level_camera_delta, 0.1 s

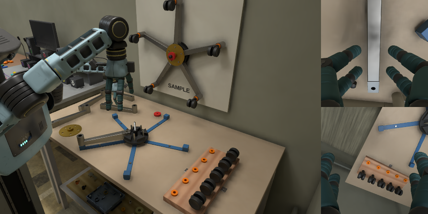R -136 317 674, 0 100 0, 15 0 99, 112, tips 19 -66 131, 19 66 131, -19 66 131, -19 -66 131. L -300 643 1322, -1 100 0, -27 0 -96, 38, tips 19 27 131, 19 -27 131, -19 -28 131, -19 27 131. Base. Camera 715, -1 46 89, 100 1 0

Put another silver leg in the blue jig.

R500500500500500500500 L500500500500501499501t500500500i500500500m500499500r500500500 B500500500
